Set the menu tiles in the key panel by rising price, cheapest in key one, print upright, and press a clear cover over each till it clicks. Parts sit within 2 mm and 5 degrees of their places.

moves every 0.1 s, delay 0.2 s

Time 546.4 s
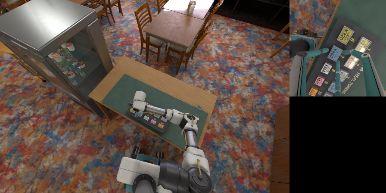C562 R494771352498600499552502585048t500457700i521512700m480513700e576706309

hold
R499491500499500500500
R499484500497499501500e502490505
R497483497495498502500
R494487492494498503500
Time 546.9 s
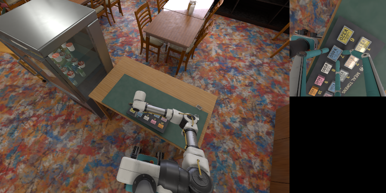C562 R494769352498600498552503585048t500457700i521512700m479512699e576705310

R492495488494498503500
R490500485495499502500
R492507488
R494511492
R497515496
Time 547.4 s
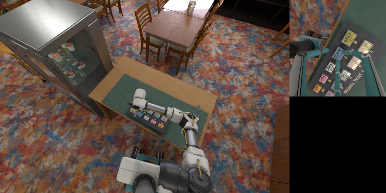C562 R492767348494599491550511586048t500457700i521512700m479512699e575704310

R499515498i501500500
R499516498499499500500i502500501m501501501
Ri503501502
Ri502501502
Ri501501502
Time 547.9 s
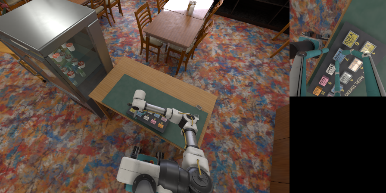C561 R491769349494599492550510586047t500457700i520511698m478510698e574705311

Ri499501502
Ri498501502
R499509496
R499500496
R500492496
R501485497i502500501
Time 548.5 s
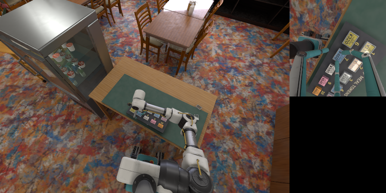C561 R491768349495599492549510586047t500457700i519511698m477511698e574705311

R511481496i503499501
R526482491i503500500
R544487485i500501500
R559492480501500499500e560491482
R567495477i499500500e570482479
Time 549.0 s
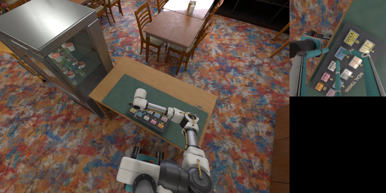C562 R496763346494599490549511586049t500457700i522512700m479513700e582704308

R571497475501500499500e572480473
R572498475501500499500
R572499474501500499500
R572499474502500498500
R572499474
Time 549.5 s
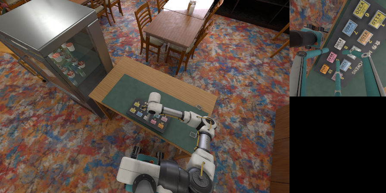C562 R523762337495600492549509586048t500457700i521512700m479513700e609699297

R572499475502500498500
R572499475
R572499475501500498500e550477441
R572499474502500498500e546473438
R572499474e541474435
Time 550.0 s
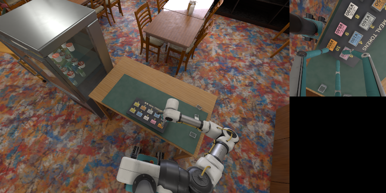C562 R552762328496600495550506587048t500457700i521512700m479513700e631693275

R572499474502500498500e536475432
R572499475
R573498475502499498500
R570500476
R565504477502500498500
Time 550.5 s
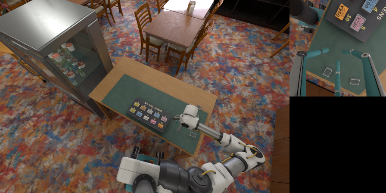C561 R581762318498600498550503587048t500457700i521512700m479513700e645683249

R556510480
R546515484
R533518488
R520519493
R510516496
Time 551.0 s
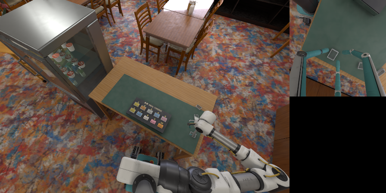C561 R605765311499600500549500587048t500457700i521512700m479513700e649673232

R503512498
R500507499
hold
hold
hold
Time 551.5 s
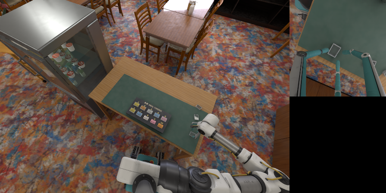C561 R609771309500600500550500587048t500457700i521512700m479513700e648674231

hold
R498505498
R497510498
R497514498
R497515499
R498512499
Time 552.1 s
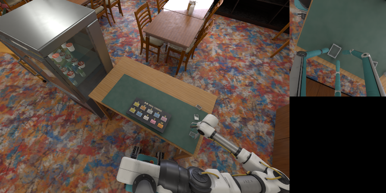C561 R609773309500600500550500587048t500457700i521512700m479513700e648674231

R499508498
R499504499
hold
hold
hold
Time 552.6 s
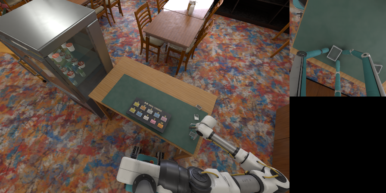C561 R609778309500600500550500587048t500457700i521512700m479513700e648677231

Rt500509500i493496500m506496500
hold
Rt500509500i493496500m507496500
Rt500509500i493495499m507496500
Ri492494498m507495499
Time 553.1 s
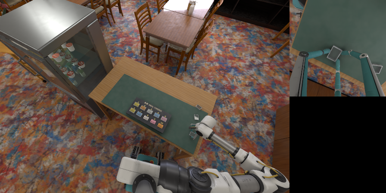C561 R609778309500600500550500587038t500463700i516510700m483510700e648677231

Ri492492497m508493498
Ri491490497m509491497
Ri491489496m509490496
R499499499i492489496m508489496
hold
